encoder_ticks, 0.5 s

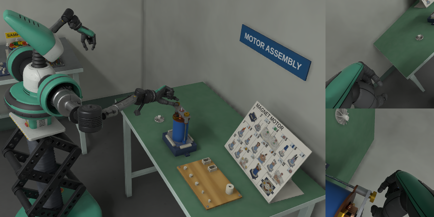R joints 46 103 -47 123 19 -27 5, 537 -453 241, 69 -64 -33, 68 74 -1, 19, tips 15 23 124, 15 71 126, 7 44 74, -10 40 66, -22 39 60. L joints 83 58 -35 123 -94 101 -146, 410 183 338, -1 0 -100, -91 42 1, 8, tips 15 -31 124, 15 -63 126, 7 -44 74, -10 -40 66, -22 -39 59. Torso joints 260. Base. Camera -489 -1546 1161, 55 64 -54, 77 -63 3
2571,3224,1516,3449,2259,1739,2100,19,15,23,124,15,71,126,7,44,74,-10,40,66,-22,39,60,2997,2708,1646,3449,978,3197,382,8,15,-31,124,15,-63,126,7,-44,74,-10,-40,66,-22,-39,59,260,0,0,2048

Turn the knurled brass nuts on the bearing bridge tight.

2586,3211,1480,3446,2194,1739,2144,19,15,23,124,15,70,126,7,43,74,-10,40,66,-21,39,59,2997,2708,1646,3448,977,3197,382,7,15,-31,124,15,-62,125,7,-44,74,-10,-40,66,-21,-39,59,260,0,0,2048
